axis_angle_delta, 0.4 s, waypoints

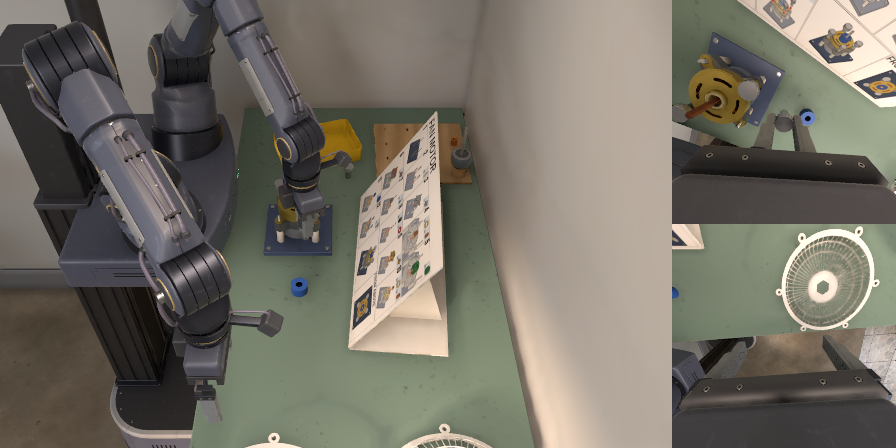R 231 -542 256, 0 0 -100, 0 -100 0, 110. L 335 -119 123, 0 0 -100, 38 -93 0, 24. Base. Camera 402 -1026 1086, 0 69 -73, 100 0 0

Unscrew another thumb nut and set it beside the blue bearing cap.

right position: -0.1 0.0 0.0
left position: 3.0 -3.0 -3.0; rotation: -0.01 -0.01 -1.00 50.7; gripper: 0.0
base: 0.0 0.0 0.0
